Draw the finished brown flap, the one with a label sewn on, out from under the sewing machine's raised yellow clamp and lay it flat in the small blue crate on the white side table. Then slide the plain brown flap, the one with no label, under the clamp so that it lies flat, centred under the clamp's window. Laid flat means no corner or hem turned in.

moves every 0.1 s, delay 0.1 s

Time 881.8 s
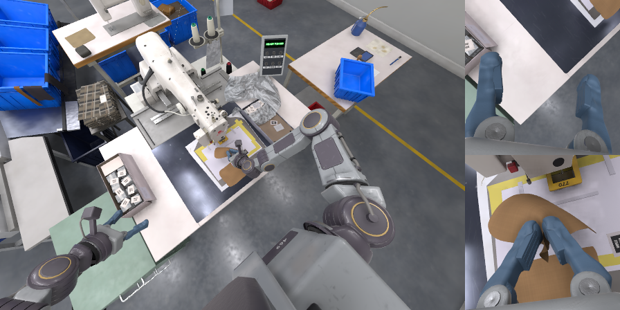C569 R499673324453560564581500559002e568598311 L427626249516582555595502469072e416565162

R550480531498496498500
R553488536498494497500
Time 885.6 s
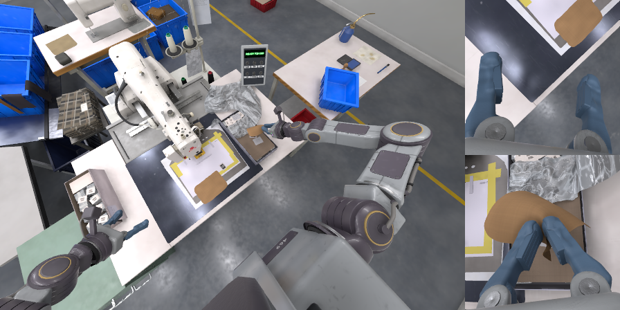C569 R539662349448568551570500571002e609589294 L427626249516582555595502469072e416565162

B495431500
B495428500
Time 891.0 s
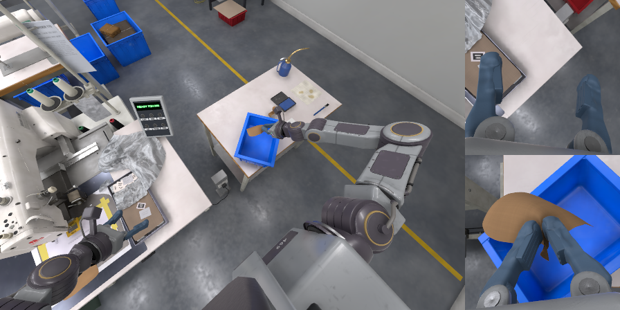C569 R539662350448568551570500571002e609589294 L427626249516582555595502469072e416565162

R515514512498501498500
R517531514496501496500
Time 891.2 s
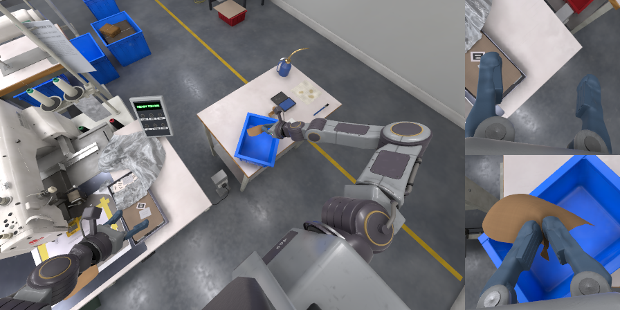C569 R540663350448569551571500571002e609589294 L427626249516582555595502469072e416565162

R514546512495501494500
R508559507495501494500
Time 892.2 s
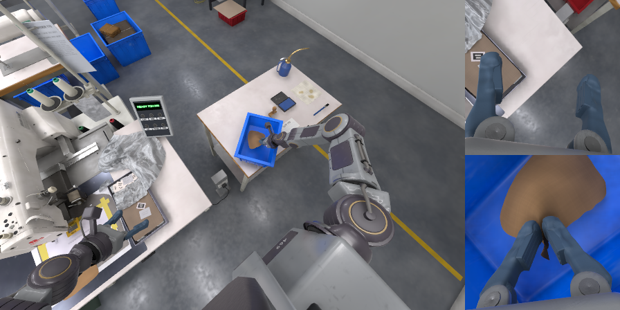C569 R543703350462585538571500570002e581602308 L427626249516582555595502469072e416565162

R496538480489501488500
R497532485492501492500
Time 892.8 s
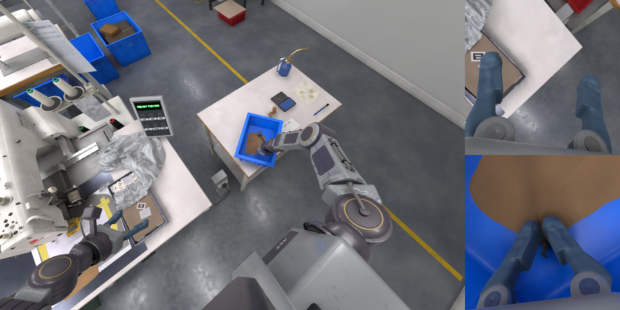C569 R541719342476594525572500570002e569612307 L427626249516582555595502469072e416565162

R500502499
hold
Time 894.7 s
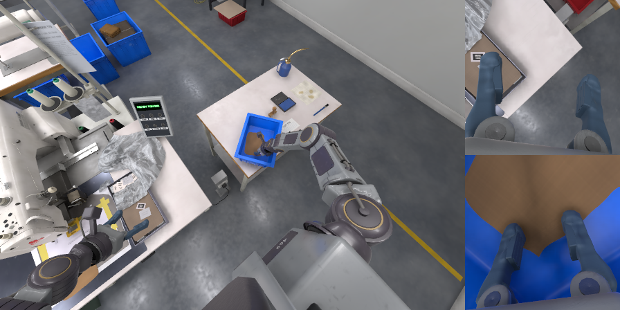C569 R541718342476594525571500570039e569612307 L427626249516582555595502469072e416565162

R500501499
R500493499
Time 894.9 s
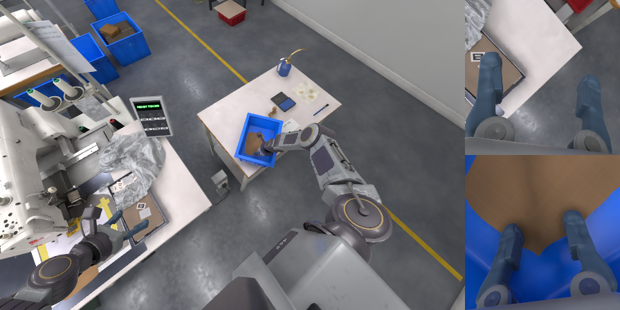C569 R541718342476594525571500570039e569612307 L427626249516582555595502469072e416565162

R501483501501500501507
R502468508504500504500
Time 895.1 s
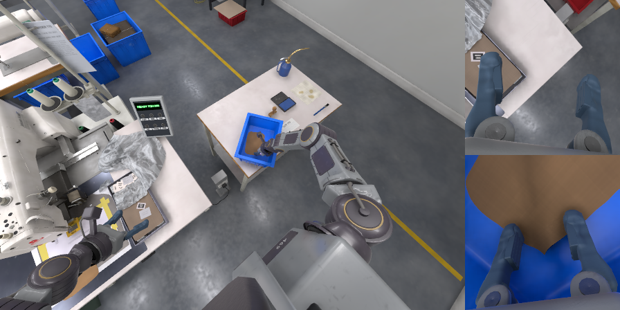C569 R541718342476594524571500570040e569611307 L427626249516582555595502469072e416565162

R503456513507500507514
R504446515510500510500
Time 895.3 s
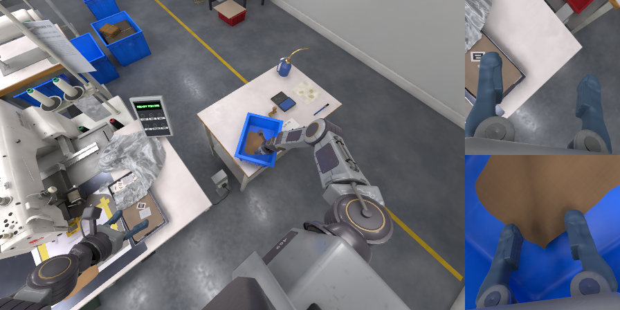C569 R541711344473592528571500570048e574605309 L427626249516582555595502469072e416565162

R503440514512500512513
R504436513514500514500
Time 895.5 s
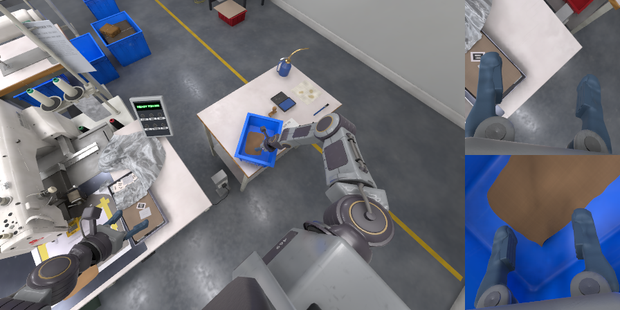C569 R542704346469590532571500570055e577602309 L427626249516582555595502469072e416565162

R503434511514500515511
R503436510514500515500
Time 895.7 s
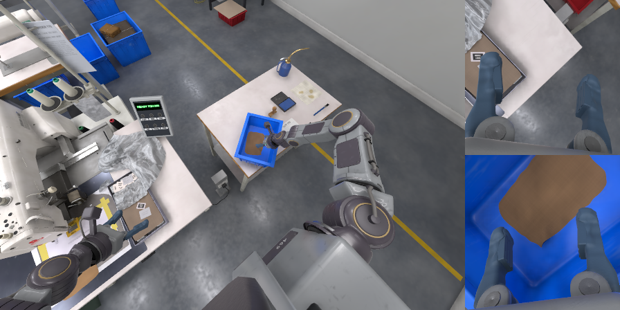C569 R543691348461583540571500570065e590593307 L427626249516582555595502469072e416565162

R502440509513500513507
R502451507511500511500
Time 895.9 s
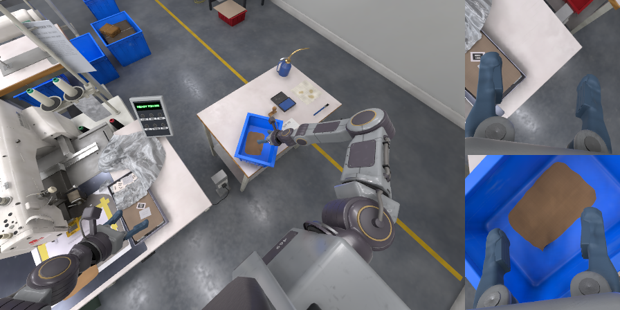C569 R543681349455577546571500570072e598590303 L427626249516582555595502469072e416565162

R501463505508500509500
R501478503
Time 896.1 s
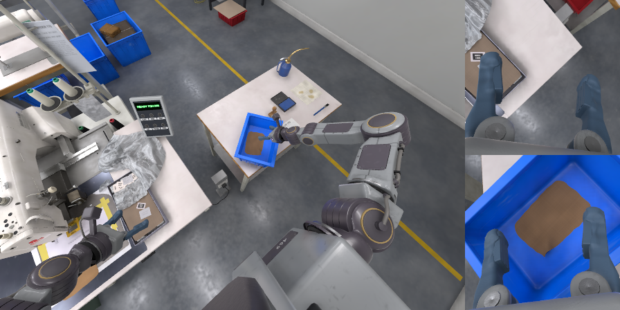C569 R544675350452573549572500570072e601589301 L427626249516582555595502469072e416565162

R500489502503500503500
hold
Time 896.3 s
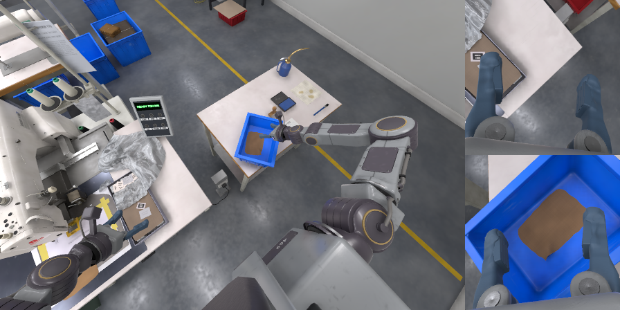C569 R544672351450570551572500570072e605589298 L427626249516582555595502469072e416565162

hold
hold
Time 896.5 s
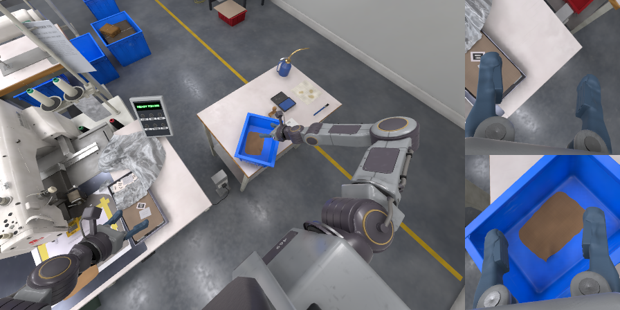C569 R544671351450569552572500570072e606589297 L427626249516582555595502469072e416565162

hold
B500503500
B501509500
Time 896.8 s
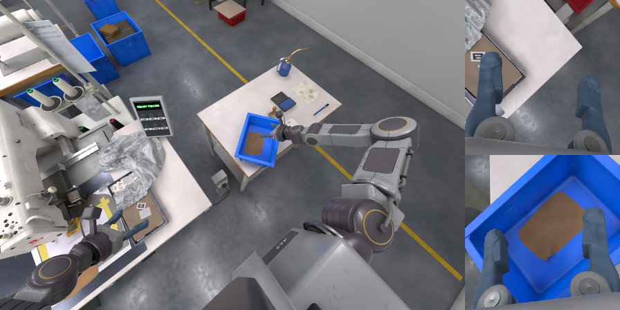C569 R544671351450569552572500570072e606589297 L427626249516582555595502469072e416565162

B501515500
B502521500
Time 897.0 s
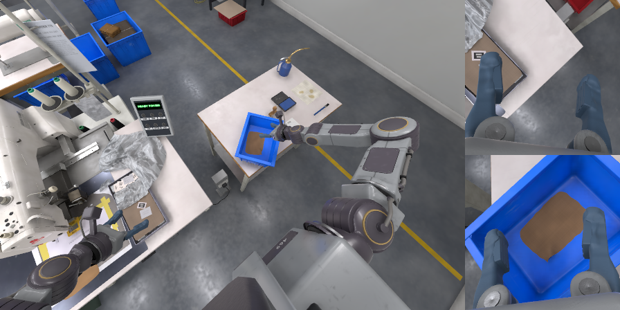C569 R544671351450569552572500570072e606589298 L427626249516582555595502469072e417565162

B502527500
B502533500
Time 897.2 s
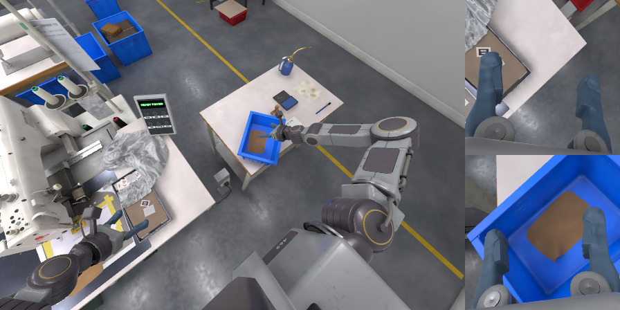C569 R544671351450569552572500570072e607589298 L427626249516582555595502469072e417565163

B503539500
B503544500
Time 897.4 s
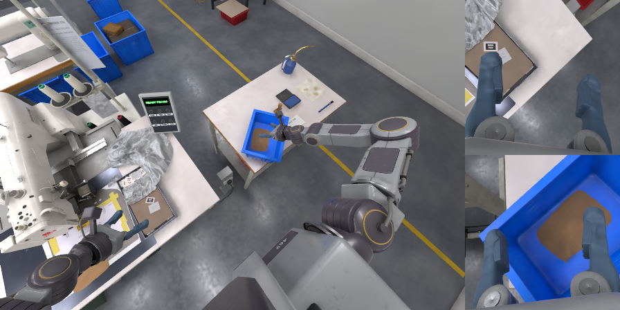C569 R544671351450569552572500570072e607589298 L427626249516582555595502469072e418565163

B504549500
B504553499
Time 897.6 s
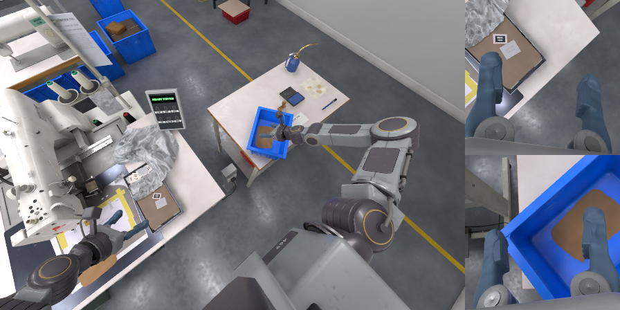C569 R544671351450569552572500570072e608589299 L427626249516582555595502469072e418565163

B504557499
B504561500
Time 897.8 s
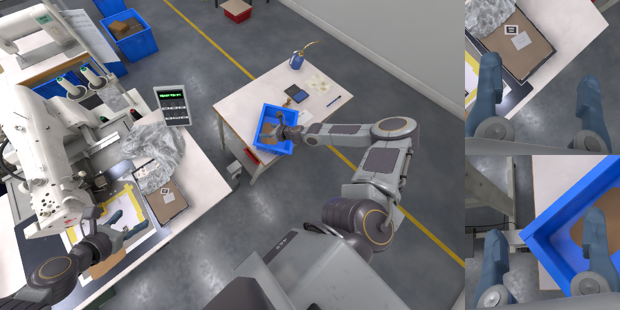C569 R544671351450569552572500570072e608589299 L427626249516582555595502469072e418565163

B505565500
B505569500
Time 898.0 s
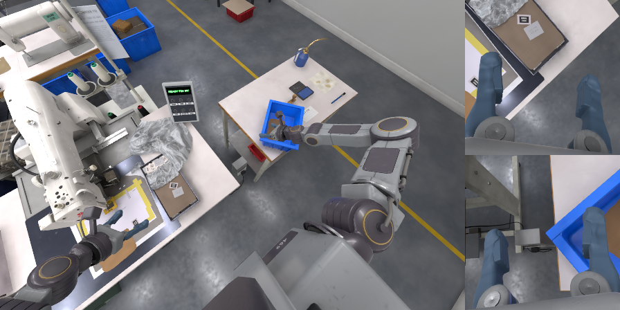C569 R544671351450569552572500570072e608589299 L427626249516582555595502469072e419565164

B505571500
B505573500
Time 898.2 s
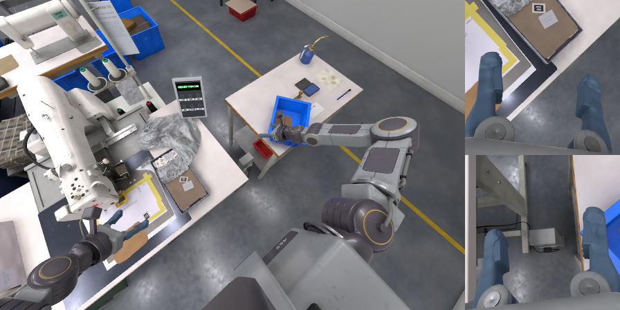C569 R544671351450569552572500570072e606589297 L427626249516582555595502469072e416565162

B506575499
B506576499
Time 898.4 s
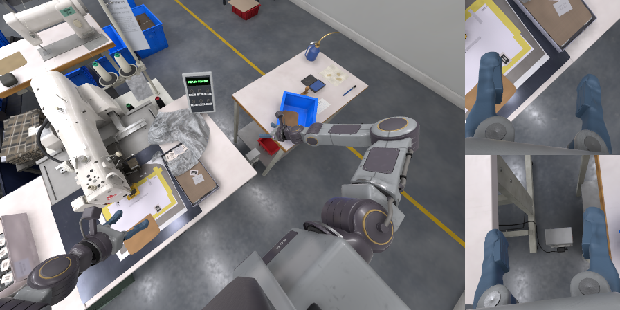C569 R544671351450569552572500570072e609589299 L427626249516582555595502469072e419565164

B506577500
B506578500
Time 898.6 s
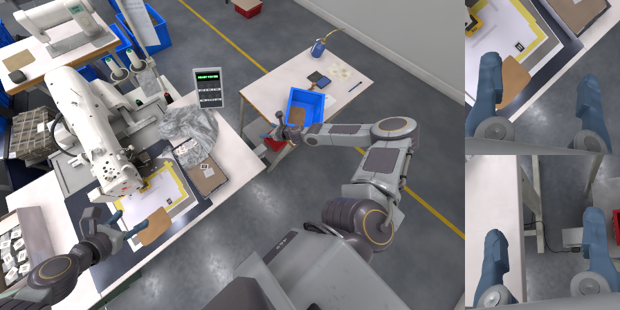C569 R544671351450569552572500570072e609589299 L427626249516582555595502469072e419565164

B506578500
B505577499
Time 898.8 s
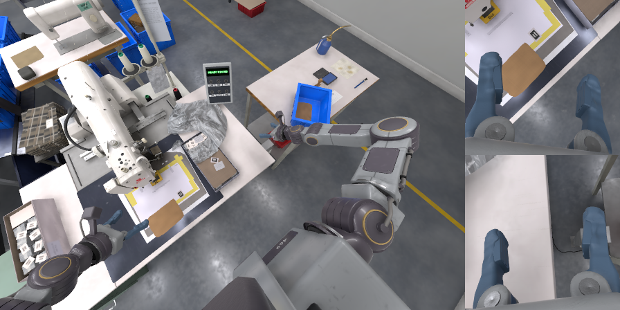C569 R544671351450569552572500570072e609589300 L427626249516582555595502469072e419565164

B505575499
B505574500
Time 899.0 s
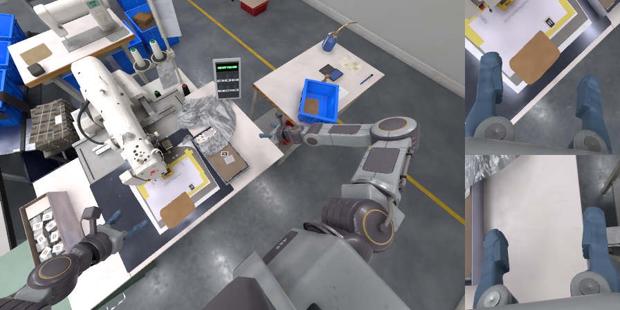C569 R544671351450569552572500570072e609589300 L427626249516582555595502469072e419565164

B506572500
B505569500
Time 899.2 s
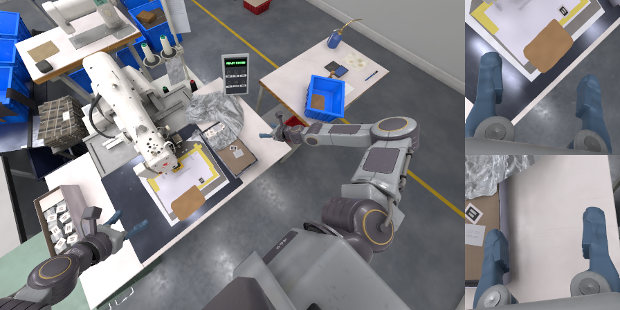C569 R544671351450569552572500570072e609589299 L427626249516582555595502469072e419565164

B505566500
B505563500
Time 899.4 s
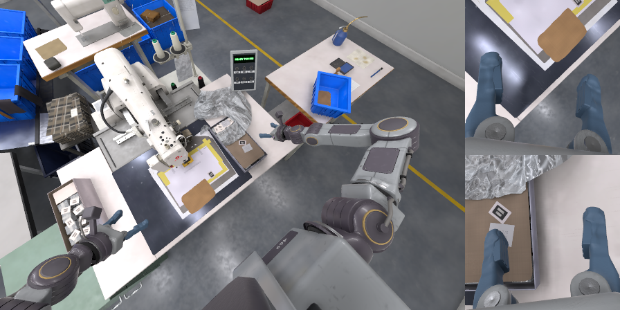C569 R544671351450569552572500570072e608589299 L427626249516582555595502469072e419565164

B505559499
B504555499
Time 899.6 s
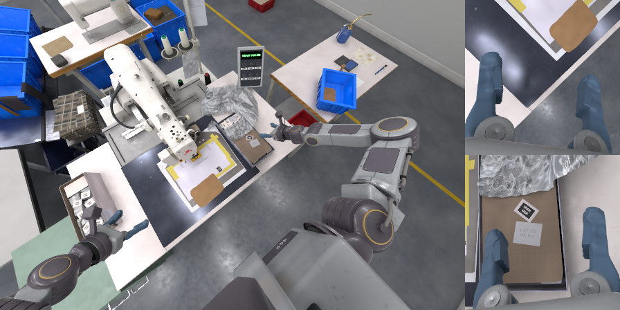C569 R544672351450569552572500570072e608589299 L427626249516582555595502469072e419565164

B503550500
B503546500
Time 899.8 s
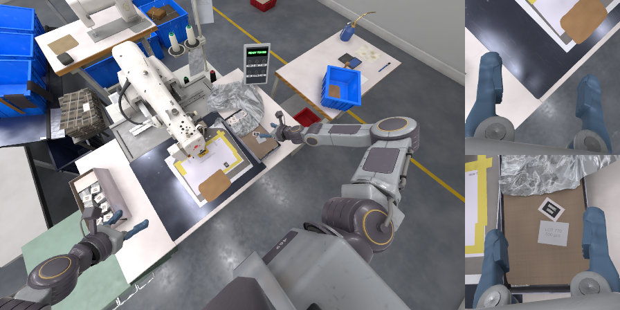C569 R544671351450569552572500570072e608589299 L427626249516582555595502469072e418565163

B503540500
B503535500
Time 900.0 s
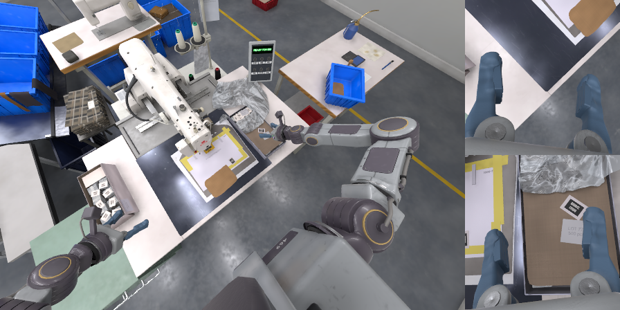C569 R544671351450569552572500570072e607589299 L427626249516582555595502469072e418565163

B502529500
B502524500
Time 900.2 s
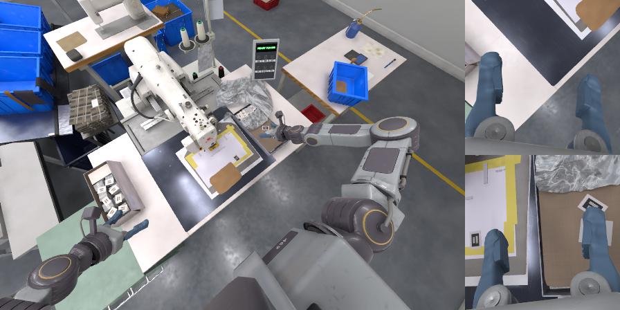C569 R544671351450569552572500570072e607589298 L427626249516582555595502469072e417565163

B501518500
B501511500
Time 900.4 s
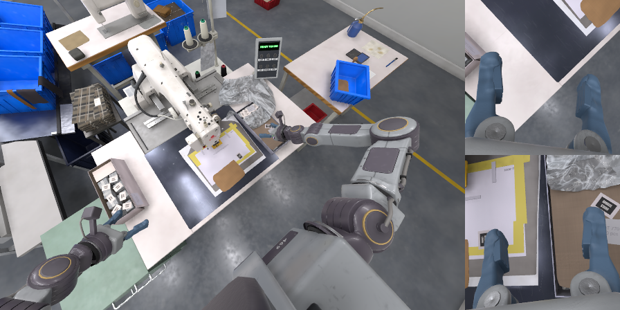C569 R544672351450569552572500570072e606589298 L427626249516582555595502469072e417565163

B500505500
hold
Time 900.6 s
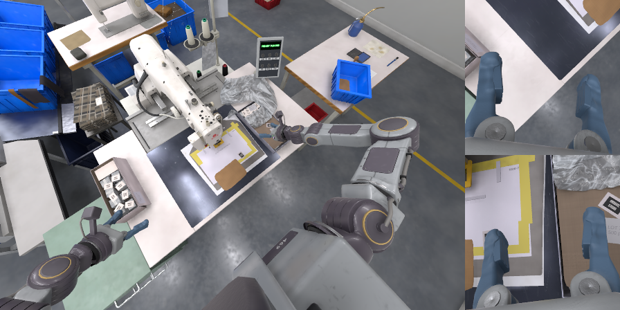C569 R544672351450569552572500570072e606589297 L427626249516582555595502469072e416565162

hold
hold
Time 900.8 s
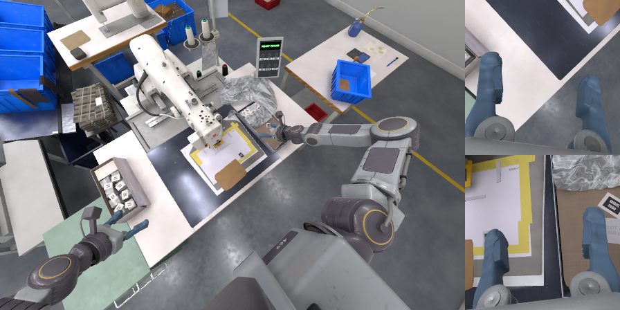C569 R544671351450569552572500570072e606589297 L427626249516582555595502469072e416565162

hold
R494502490501501501500
R488505479502501502500
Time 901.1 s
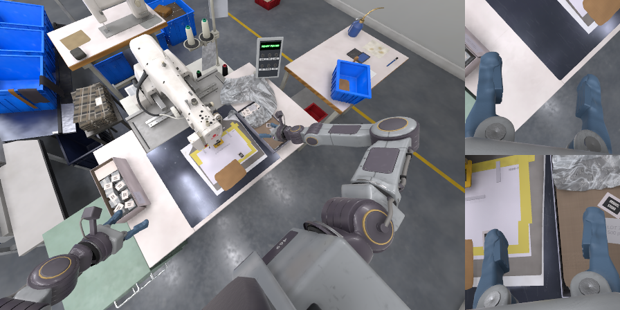C569 R544671351450569552572500570072e606589297 L427626249516582555595502469072e416565162

R479508463503502503500
R472510453504502504500
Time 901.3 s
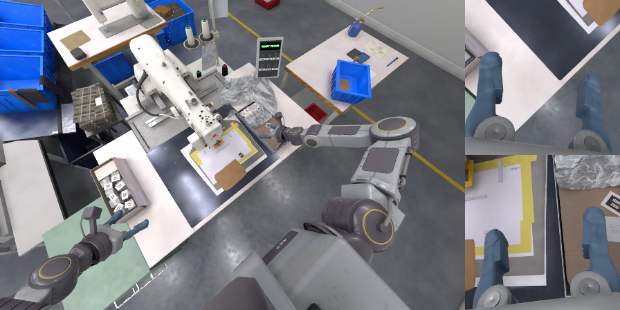C569 R541672347449568553572500569072e605590298 L427626249516582555595502469072e416565162

R468512445505502505500
R466513442505502505500
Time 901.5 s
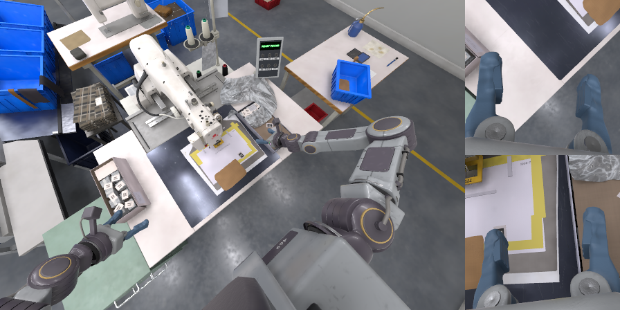C569 R537674340449566555573499569072e602591300 L427626249516582555595502469072e416565162

R465515441505503505500
R464516442504503505500
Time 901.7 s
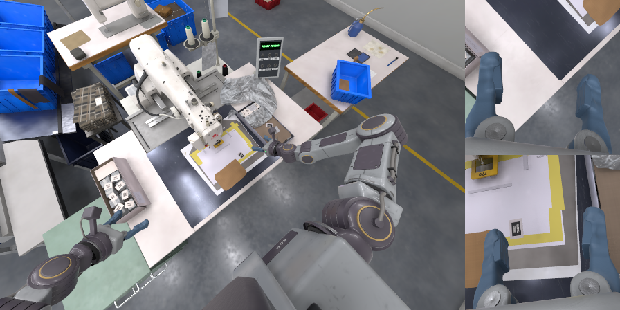C569 R531676331447563558573499568072e596595304 L427626249516582555595502469072e416565162

R462520445503503504500
R460525449502503503500
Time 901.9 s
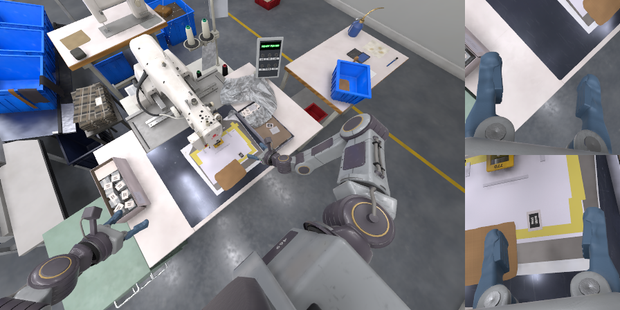C569 R527678324447560560574499567072e591598305 L427626249516582555595502469072e416565162

R458530453502503502500
R456533456501503502500
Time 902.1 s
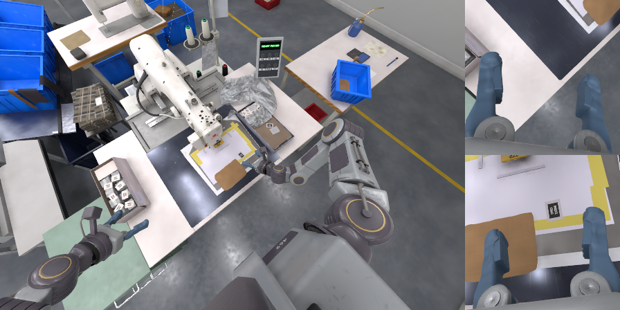C569 R521681316447559561575500566072e582607307 L427626249516582555595502469072e416565162

R455535460500503501500
R457536465500503501500
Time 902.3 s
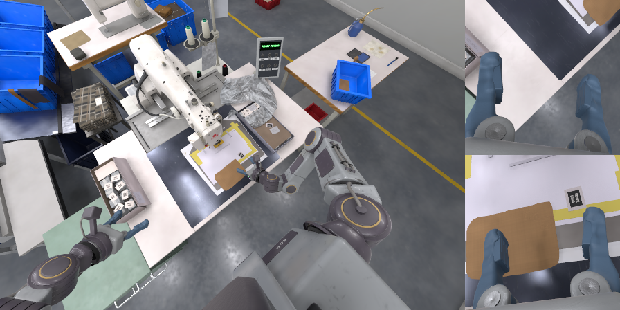C569 R514686309447558563576499565072e572616305 L427626249516582555595502469072e416565162

R464535475
R474534485
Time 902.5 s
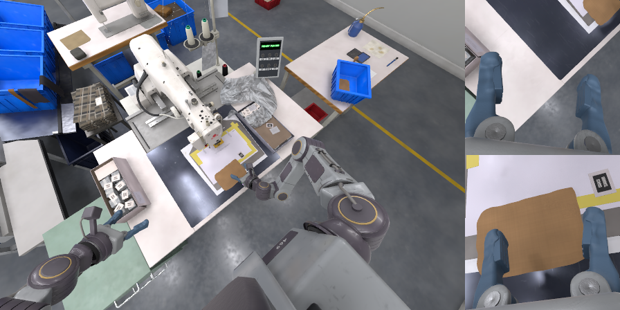C569 R505694302448557564578500563072e561627298 L427626249516582555595502469072e416565162

R485529494
R494523499
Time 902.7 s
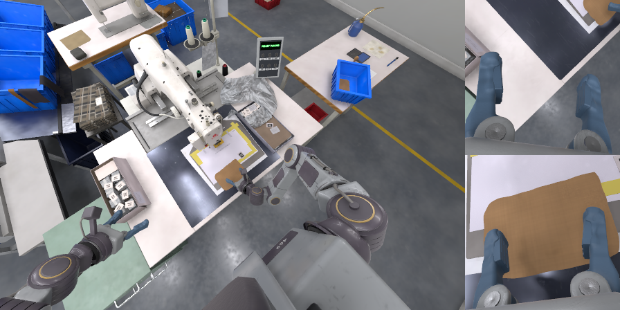C569 R502698299449557564578500562072e559629296 L427626249516582554595502469072e416565162

R499514500
hold
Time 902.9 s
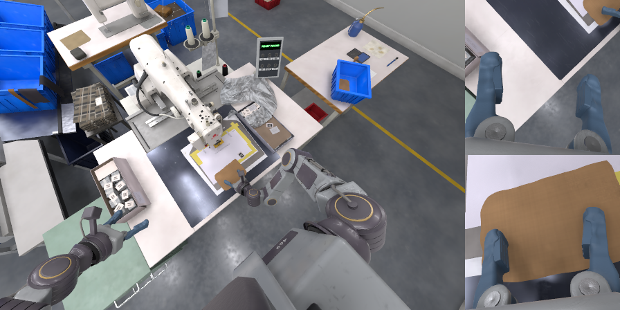C569 R500702299449557564578500562072e558631294 L427626249516582555595502469072e416565162

hold
hold
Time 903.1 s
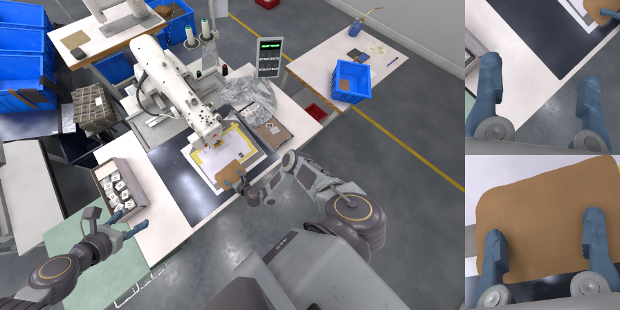C569 R500704299449557564578500562072e558632294 L427626249516582555595502469072e416565162

hold
R492501507500506500500
R484501515500512500495
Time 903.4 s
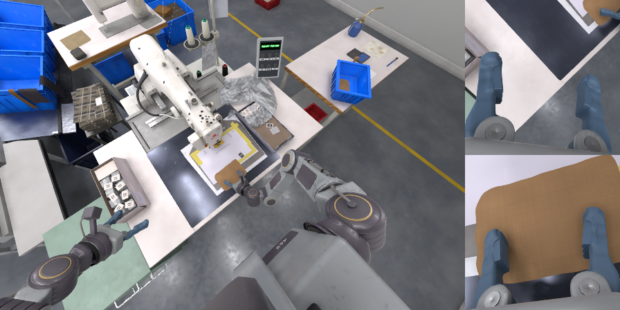C569 R500704299449557564578500562072e558632294 L427626249516582555595502469072e416565162

R476501522500518500500
R473501526500521500490
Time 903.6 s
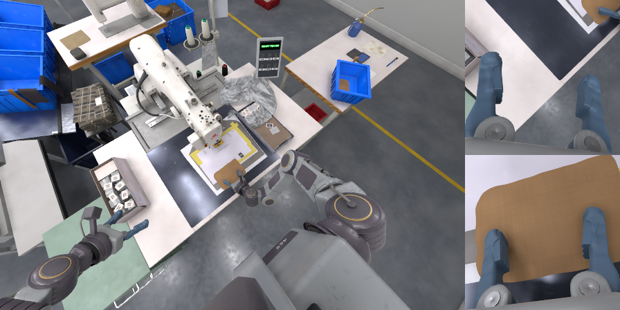C569 R497704302453557568582500557070e556633292 L427626249516582555595502469072e416565162

R472501528499522500490
R473501529499522500500
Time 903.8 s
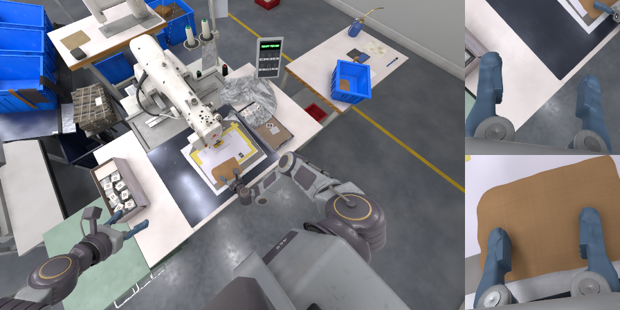C569 R494703305459557572587500549063e555634291 L427626249516582555595502469072e416565162

R476501529499518500497
R480501528499513500503
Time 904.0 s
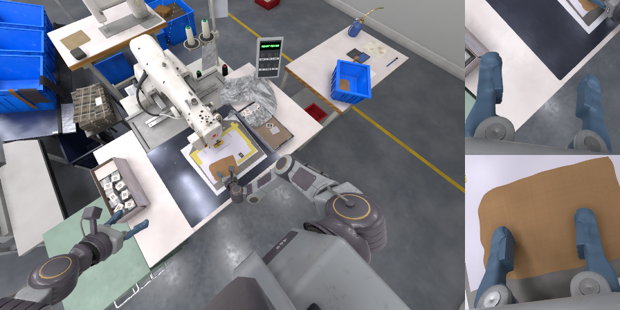C569 R489703309468557576592500539058e552635289 L427626249516582555595502469072e416565162

R487502527499508500500
R494502526499505500515
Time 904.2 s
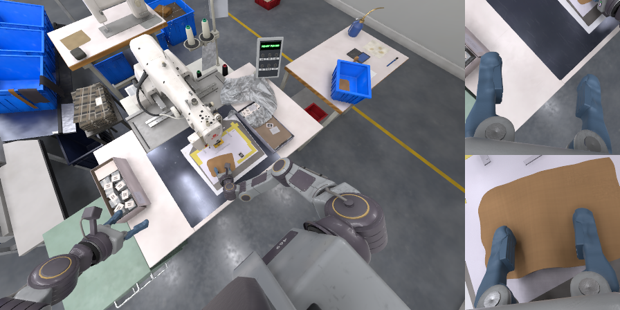C569 R485703315476557579596500529056e549637286 L427626249516582555595502469072e416565162

R504502524
R511502524500502500511
